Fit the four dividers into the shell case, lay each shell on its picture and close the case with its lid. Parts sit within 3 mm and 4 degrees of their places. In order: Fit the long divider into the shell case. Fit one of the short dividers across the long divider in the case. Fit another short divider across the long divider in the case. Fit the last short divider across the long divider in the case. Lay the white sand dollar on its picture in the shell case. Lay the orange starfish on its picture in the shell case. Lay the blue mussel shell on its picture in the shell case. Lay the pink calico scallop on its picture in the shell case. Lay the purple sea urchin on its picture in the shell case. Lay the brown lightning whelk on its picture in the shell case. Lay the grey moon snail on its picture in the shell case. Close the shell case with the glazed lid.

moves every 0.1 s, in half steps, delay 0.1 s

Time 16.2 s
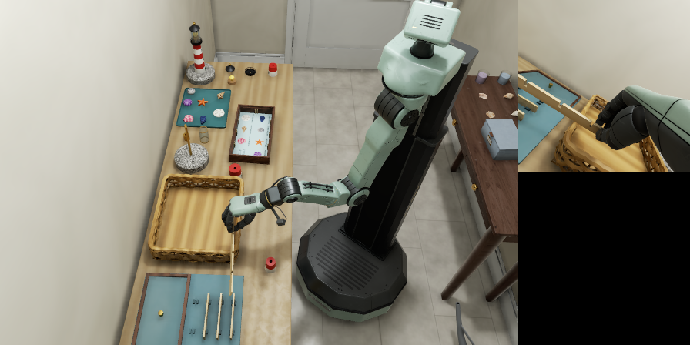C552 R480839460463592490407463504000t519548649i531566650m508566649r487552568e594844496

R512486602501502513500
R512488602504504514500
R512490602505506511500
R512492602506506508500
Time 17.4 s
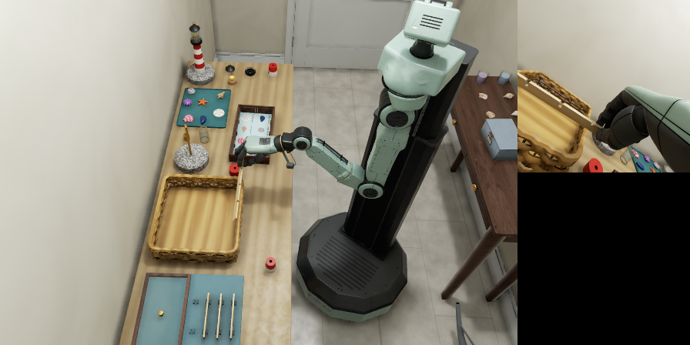C552 R486834526451587505413451508000t519548649i529566650m507566650r487552568e610846505

R509502601506508495500
R509504601506506493500
R510504603505506491500
R510506603504506489500
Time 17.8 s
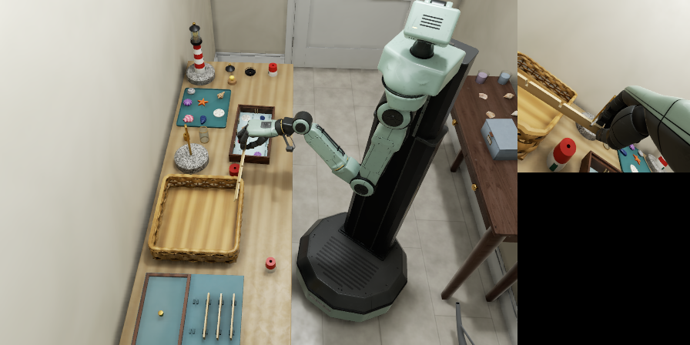C552 R489835550455589511412454510000t519548649i529566650m507566650r487552568e604845509

R510508603503504488500
R510510603503504488500
R512512602500504487500
R512516602498504486500
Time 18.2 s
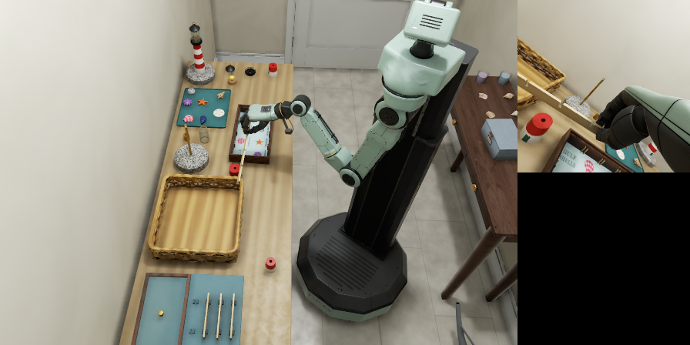C552 R492838576465593512407464512000t519548649i529566650m507566650r487552568e595843520

R509518601496502486500
R507522602495500485500
R507526602494500483500
R509528601492500484500
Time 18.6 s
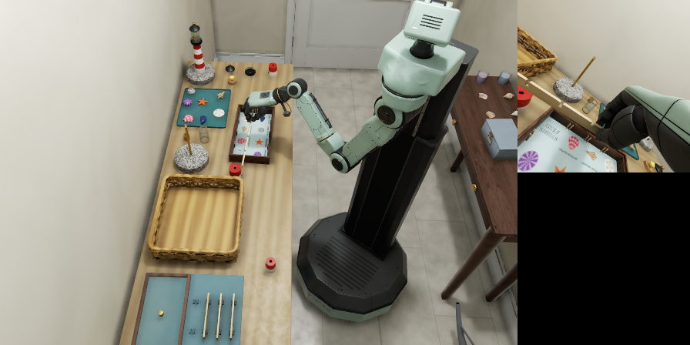C552 R494844598477597507404476513000t519548649i529566650m507566650r487552568e586838535

R509530601490498483500
R508532600490498483500
R508536593491498484500
R506542581493498485500
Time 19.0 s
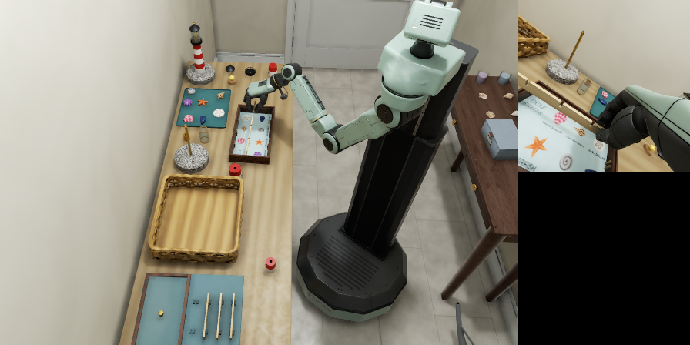C552 R497852620489599498401490512000t519548649i529566650m507566650r487552568e579827553

R504546551496500491500
R502546519
R501530502
R499510498
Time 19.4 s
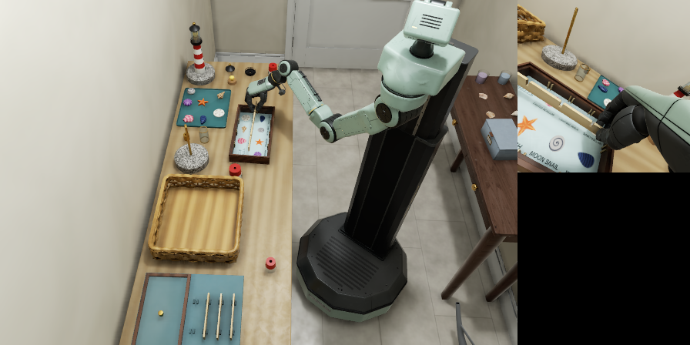C552 R497859624492600497401493512000t519548649i529566650m507566650r487552568e578824557

hold
Rt503525490
hold
hold
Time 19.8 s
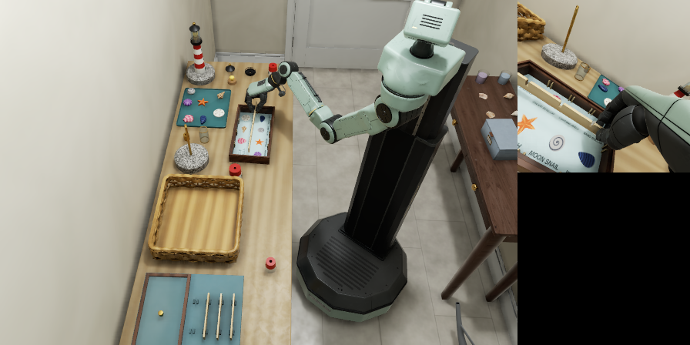C552 R497859624492600497401492513000t518548649i529566650m507566650r487552568e578824557

hold
R501506497504500500500
R500510496506498499500
R500512496506498499500
R499512498
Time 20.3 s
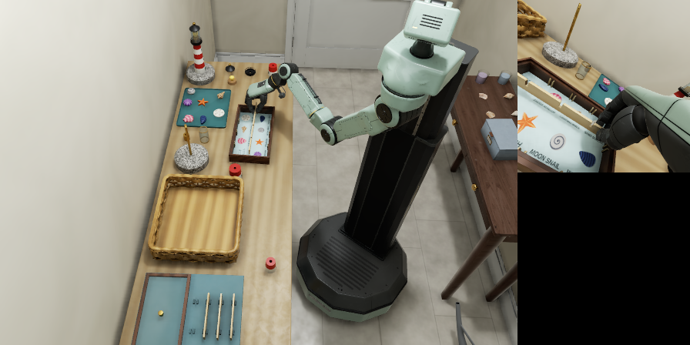C552 R497861624492600501401492511000t518548649i529566650m507566650r487552568e579826555

R499510498502500499500
R501504497
R501504497502500499500
R501508497504500500500
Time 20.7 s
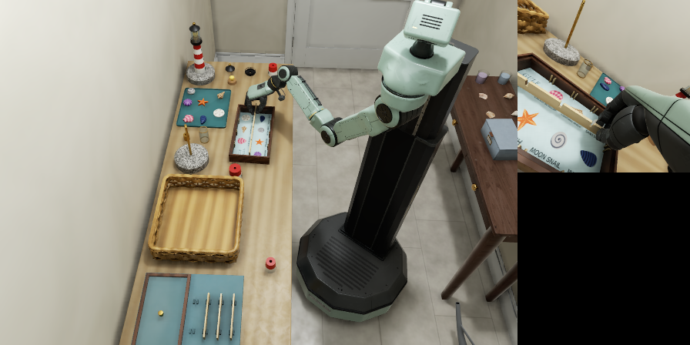C552 R497863623493600503401493511000t518548649i529566650m507566650r487552568e579826554

R499514498
R499518498
R499520498
R499522498498500501500
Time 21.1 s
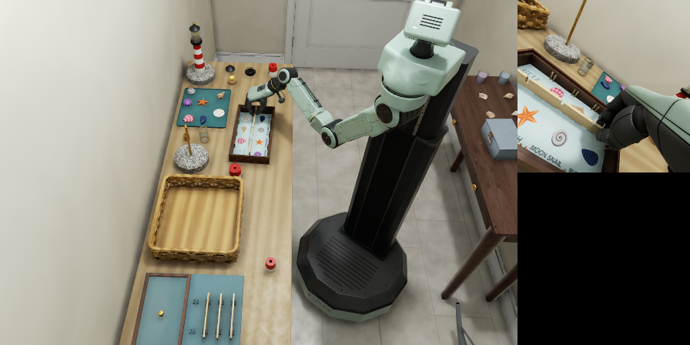C552 R497866624493600504401492511000t518548649i529566650m507566650r487552568e579827553

R501524497
R501522497
R499520498497500499500
R500516500
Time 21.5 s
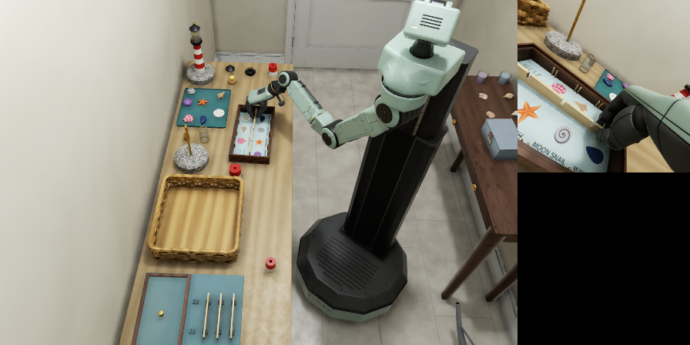C552 R497871624493600502401492512000t518548648i529565650m507567650r487552568e579827553

R502510499498500501500
R502506499498500501500
hold
R500504500
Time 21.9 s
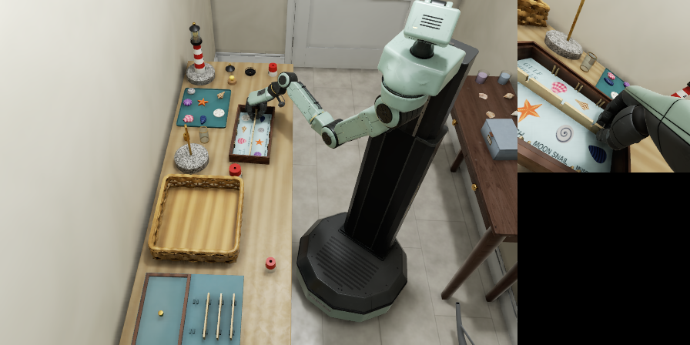C552 R497872624492600501401492512000t518548649i529566650m507566650r487552568e580827553

hold
hold
R500504500502500499500
R499504498504500498500
R501506497504500500500
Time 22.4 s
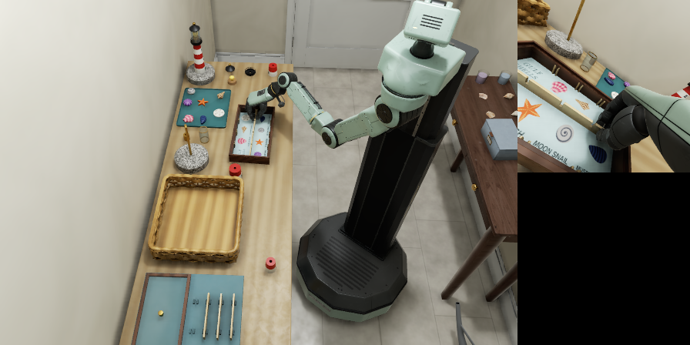C552 R497872624493600503401493512000t518548649i529566650m507566650r487552568e580827553

R501506497504498500500
hold
hold
Rt503519493i499489496m500491496
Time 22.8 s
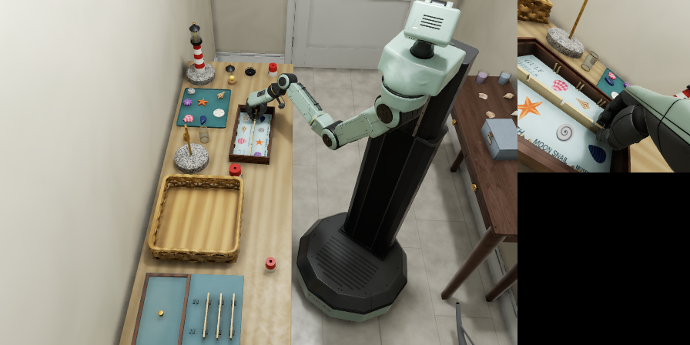C552 R497872623493600505401492511000t518548649i530566650m508566650r487552568e580828552

Rt501506498i500496499m500497499
Rt500499500i499500500m499500500
Ri499501500m499501500
hold
Rt500500499i500501500m500501500
Rt500498500i500503500m500503500
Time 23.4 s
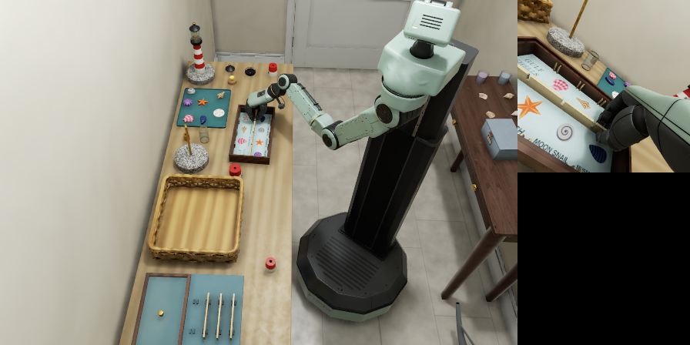C552 R497873623493600505401492511003t518546649i529567651m507568650r487552568e580828552

Rt500492499i500507499m501507499r500499503
Rt501493500i501506499r500499506
Rm501503500r500499506
R500496500i501501500r500499507
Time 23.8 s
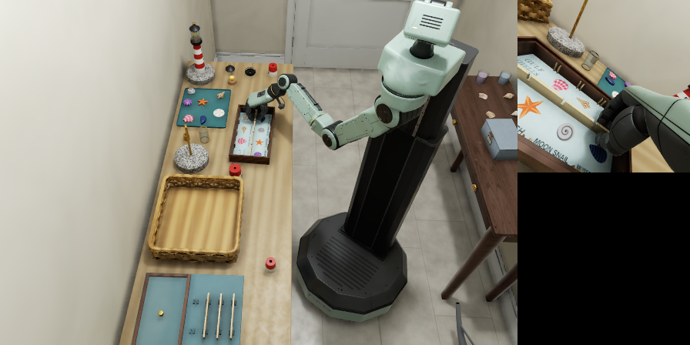C552 R497873623493600505401492511017t519539648i530574650m508575649r487550573e580828552

R500476500t501500500r500499506
R497454495501502502500r500498505
R493444470506502508500
R488444440510500517500
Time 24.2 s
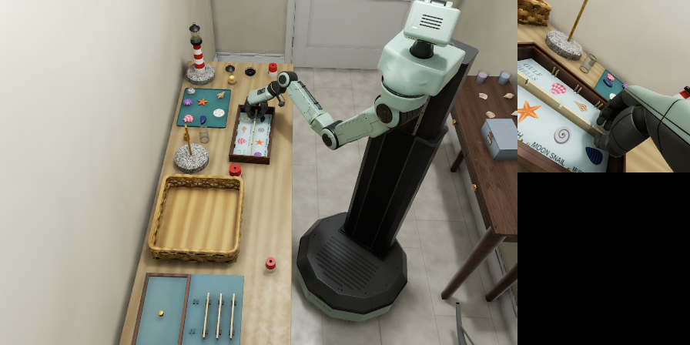C552 R496864621490599507401489512017t519538648i530574650m508574650r487548579e581830550

R482450418514500525500
R479458406515502528500
R476466401514502531500
R474468400514500531500
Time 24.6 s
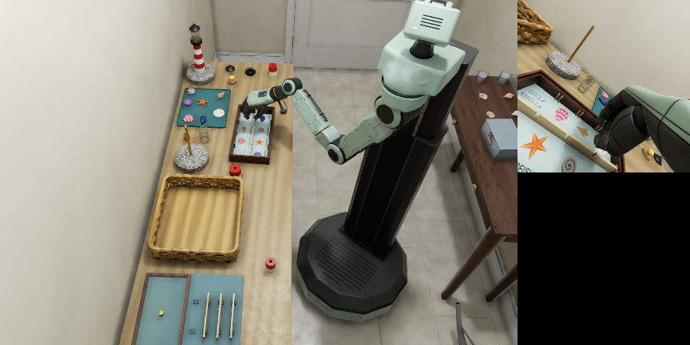C552 R492855605473595517405471511017t519538648i530574650m508574650r487548580e589839532

R474470400513500529500
R474472400511500528500
R473476398506498528500
R472480401505496526500
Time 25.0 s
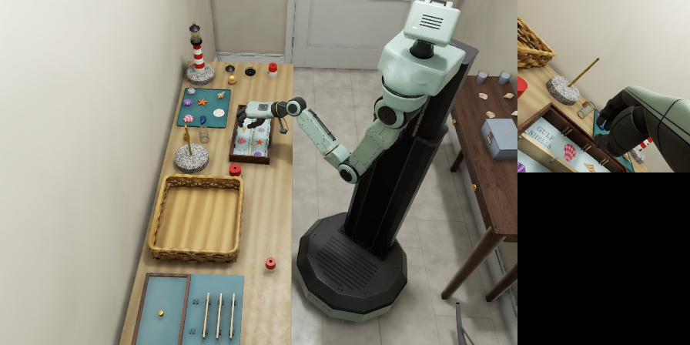C552 R485848583454585525413451507016t519538648i530574650m508574650r487548580e599844515

R472484401502494523500
R469486400499494522500
R470490401497494521500
R472492401493492519500
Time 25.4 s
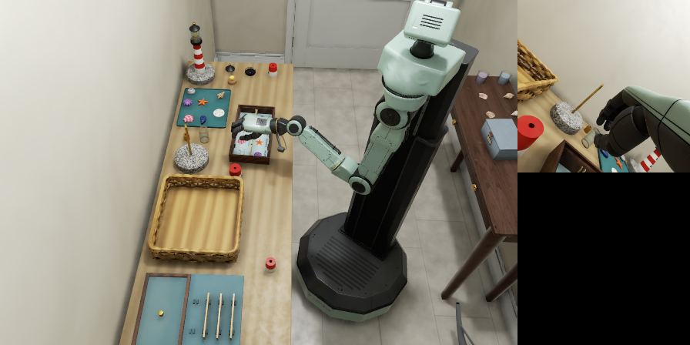C552 R477843558437574524424435504016t519538648i530574650m508574650r487548580e608846507

R474492400492490517500
R476492399493490514500
R480494399492490512500
R484494397490490511500
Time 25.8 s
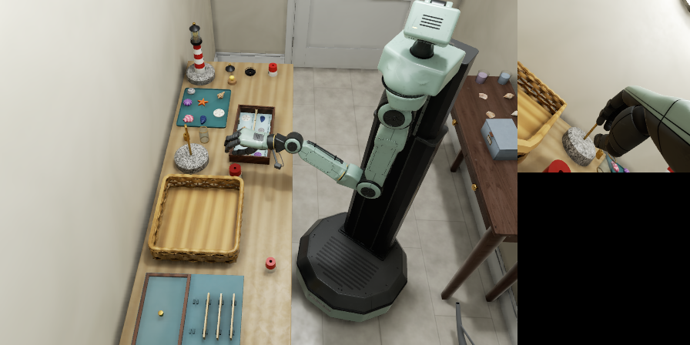C552 R471841535428568516431427502016t519538648i530574650m508574650r487548580e613846504

R488496398489490509500
R490496397490490507500
R492496396488490503500
R494496397487488501500
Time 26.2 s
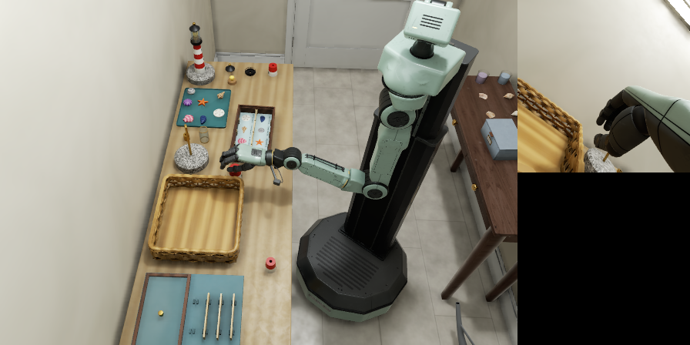C552 R469840512424565506435424504016t519538648i530574650m508574650r487548580e615846504

R497498398489488501500
R500498394488490499500
R501500396487490495500
R501500396488490492500
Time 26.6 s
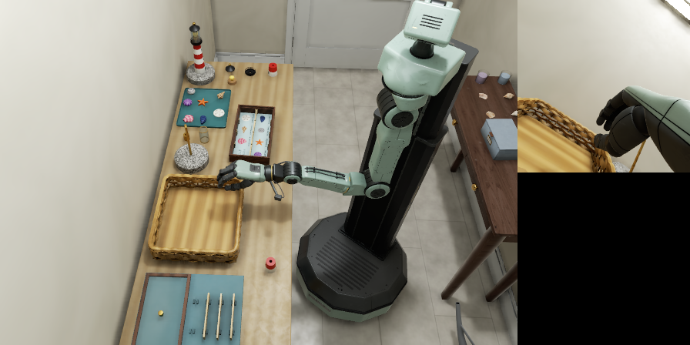C552 R469839488425566495434425506016t519538648i530574650m508574650r487548580e614846505

R503500395490490492500
R505502396491492489500
R505504396492492486500
R507502396493492485500
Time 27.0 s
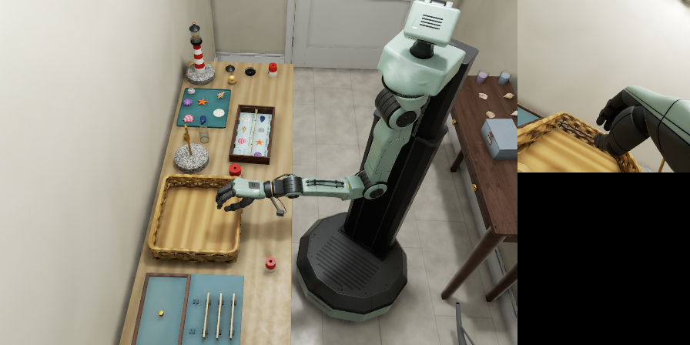C552 R470840465431571486428431507016t519538648i530574650m508574650r487548580e608846503

R508504397494492483500
R508506397495494480500
R510508397496496478500
R509512395500496476500
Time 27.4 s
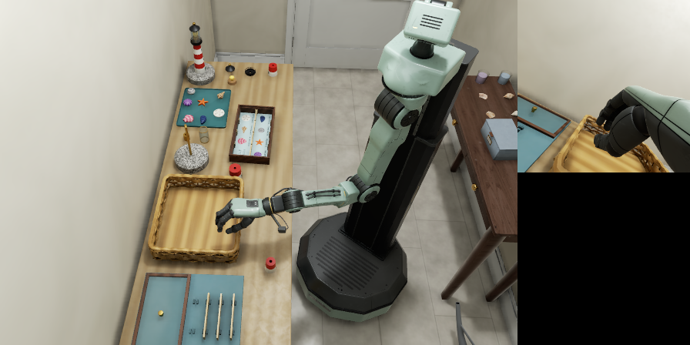C552 R472841441443580481418443506016t519538648i530574650m508574650r487548580e599845496

R507516396503498472500
R508518397506498471500
R508522397510500469500
R508524397512502468500
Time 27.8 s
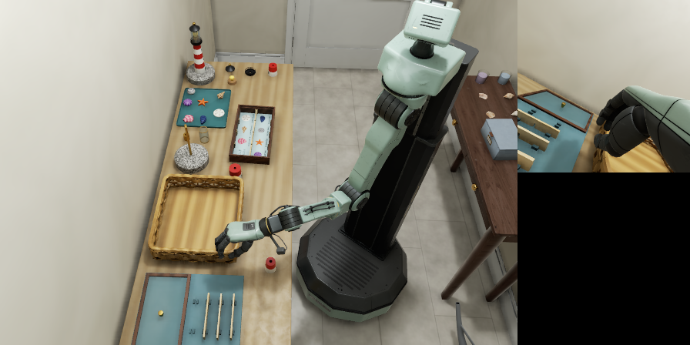C552 R475846418462591485408462504016t519538648i530574650m508574650r487548580e585840482

R506526398514504467500
R506528403514504467500
R506530413513502470500
R505534425512502473500
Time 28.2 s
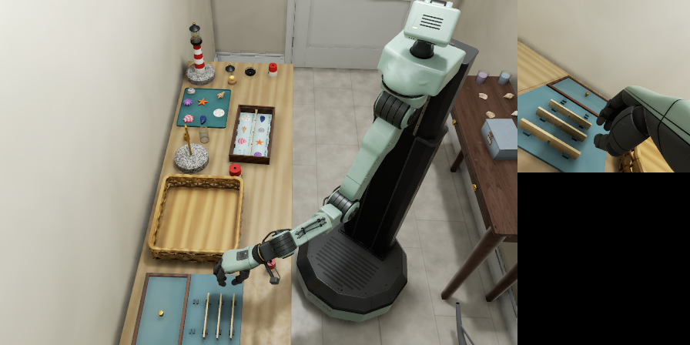C552 R477853397484599496401485504016t519538648i530574650m508574650r487548580e573828463

R503538444509502481500
R502542471504500489500
R503538492
R500520500
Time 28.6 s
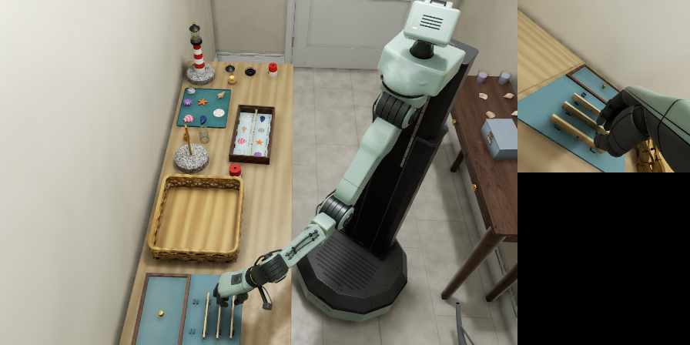C552 R478862390494600501400494504016t519538648i530574650m508574650r487548580e569822455

hold
hold
hold
hold
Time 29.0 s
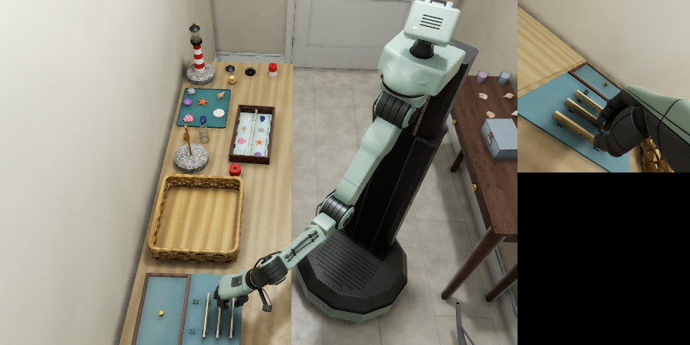C552 R478862390494600500400494504016t519538648i530574650m508574650r487548580e569822456

R503518503
R505536506500502500500
R504544505
R501538502
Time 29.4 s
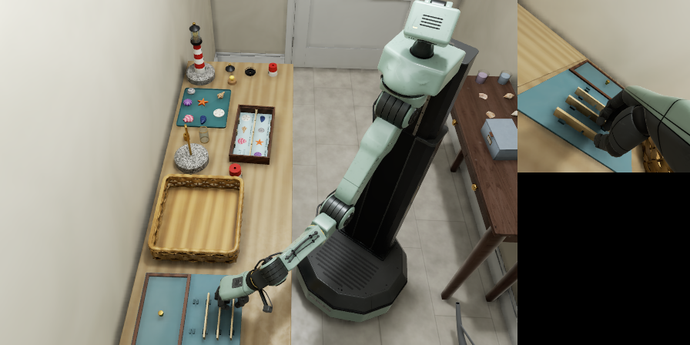C552 R479868390494600500400494505016t519538648i530574650m508574650r487548580e570824457

R500522500
hold
R500500500
hold
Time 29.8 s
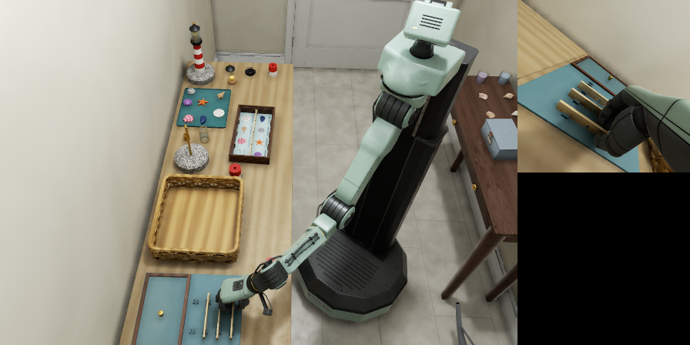C552 R479872390494600500400494505016t519538648i530574650m508574650r487548580e570824457

Ri500499500m500499500
Rt500504500i500496500m500495500
hold
Ri500496500m500495500
Rt500503500i500496500m500495500
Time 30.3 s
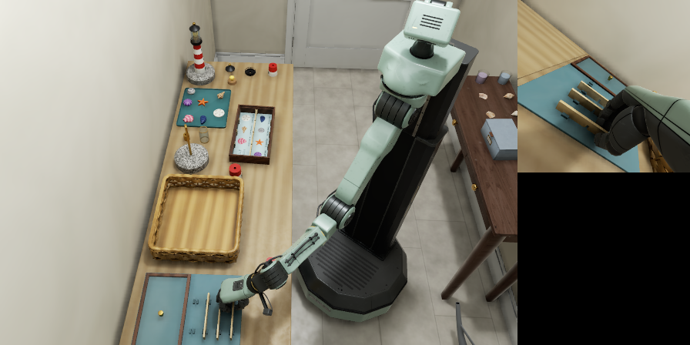C552 R479872390494600500400494505008t520542648i530570650m508569650r487548580e570824457

Rt500503500i500496500m500495500
Rt500503500i500496500m500495500
Rt500499500i500495500m500499500
Ri500495500m500500499
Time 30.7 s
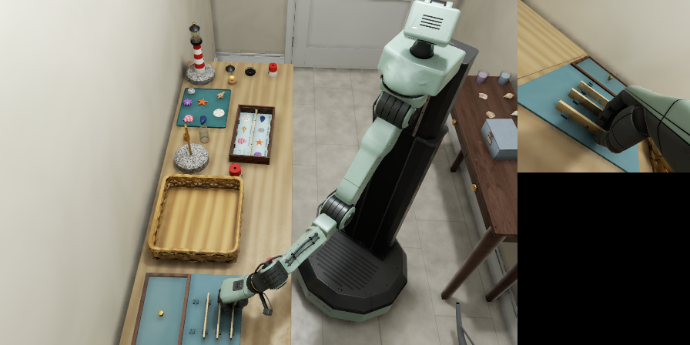C552 R479872390494600500400494505003t520543649i531565650m508565651r487548580e570824457

Rt500505499i500499500m500497499
Rt501511497i499499498m500495498r500500497
Rt501515496i499497498m499493498r500500496
R500496500t501512496i499495498m499493497
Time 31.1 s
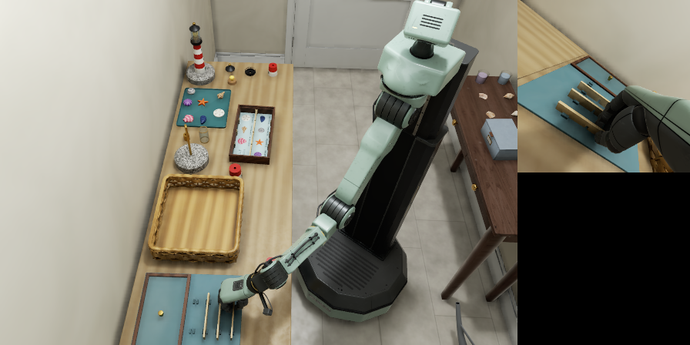C552 R479872390494600500400494505001t520545648i530565650m509565650r487548578e570824457

R500478500r500500496
R500458500
R500450500r500500497
R500454500r500501497
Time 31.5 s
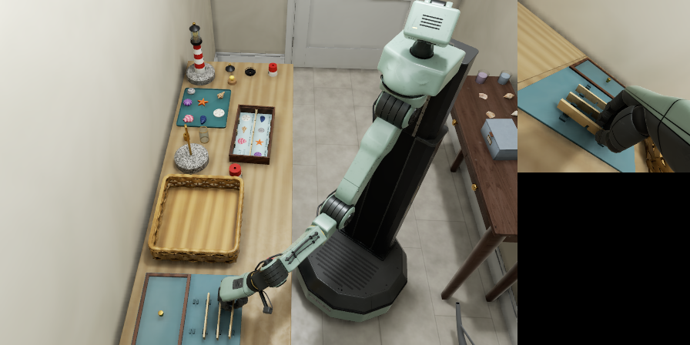C552 R479864391494600500400494505000t520545648i531565650m508564650r487548573e570823457

R500472500
Rr500501497
hold
R500500500r500501498
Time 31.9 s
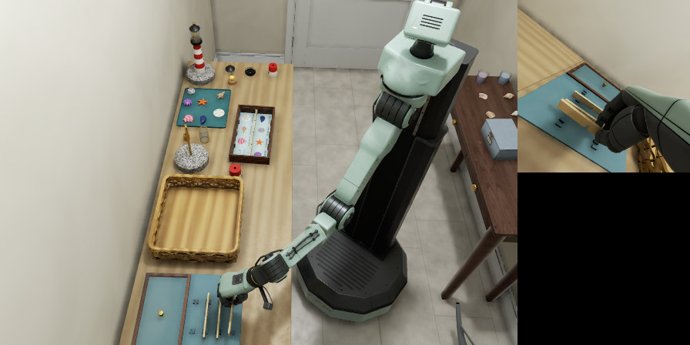C552 R479860391494600500400494505000t520545648i531565650m508564650r487549569e569823456

hold
Rr500502499
hold
hold
R501480506499500503500
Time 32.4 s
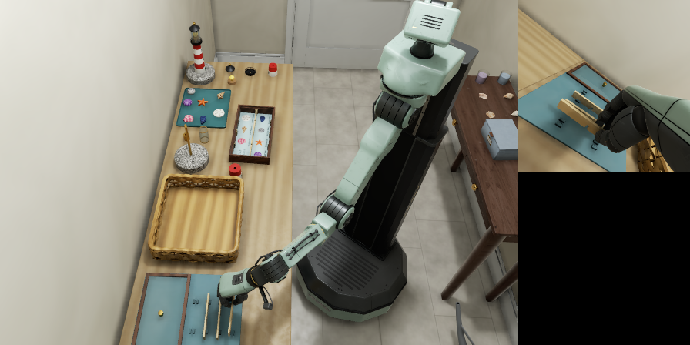C552 R479860391494600500400494505000t520545648i531565650m508564650r487552568e569823456

R504460518496502506500
R507460545491506513500
R512468569487510519500
R515472586484512523500
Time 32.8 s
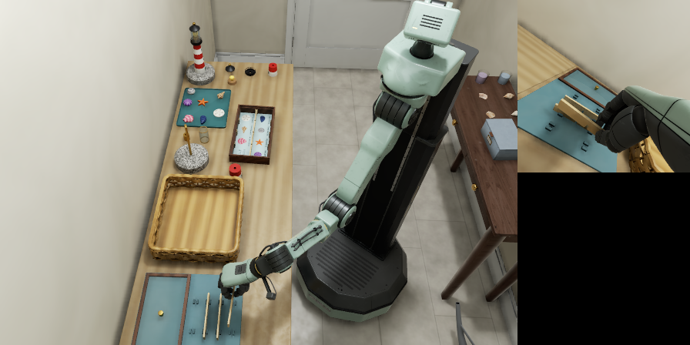C552 R480851402482598493402483511000t520545648i531565650m508564650r487552568e574829464

R515472594481512526500
R515472601482514528500
R516472603483514530500
R514472603483516530500
